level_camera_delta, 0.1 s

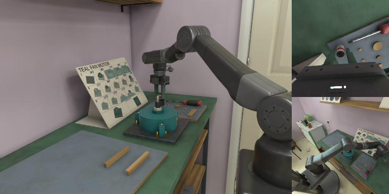R 70 355 1225, 0 100 1, 69 1 -72, 38. Base. Camera 403, -1 28 96, 100 3 0

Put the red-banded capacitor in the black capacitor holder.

R500500500500500500462 B500500500
